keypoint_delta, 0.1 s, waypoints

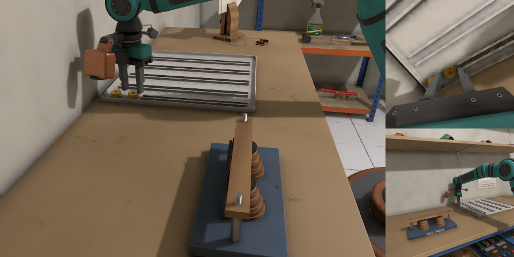R -163 378 914, 0 100 0, 89 0 -46, 39. Camera 1213, 0 48 87, 100 -1 0

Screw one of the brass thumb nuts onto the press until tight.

R501509499498499500499500501
